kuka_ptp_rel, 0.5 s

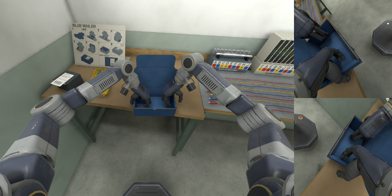R joints 30 71 -68 72 77 -93 -50, 530 -148 908, -1 -34 -94, 4 94 -34, 45, tips 15 18 124, 23 77 126, 6 78 125, -10 41 60, -22 40 55. L joints 17 73 -75 63 85 -82 -53, 537 46 876, 3 27 -96, 9 96 27, 57, tips 15 -9 124, 23 -81 125, 6 -82 125, -10 -41 65, -21 -40 59. Torso joints 545. Base. Head 0 48. Camera 113 -1 1404, 67 0 -75, 0 -100 0

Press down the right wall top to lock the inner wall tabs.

R: PTP_REL {A1 2.66, A2 -1.60, A3 2.00, A4 0.41, A5 1.91, A6 0.59, A7 -2.76}
R: GRIP(56.5)
R: SET_middle({middle_x 1.0, middle_y -0.1, middle_z 0.4})
R: SET_ring({ring_x 0.1, ring_y 0.3, ring_z 1.6})
R: SET_little({little_x -0.4, little_y 0.1, little_z 2.9})
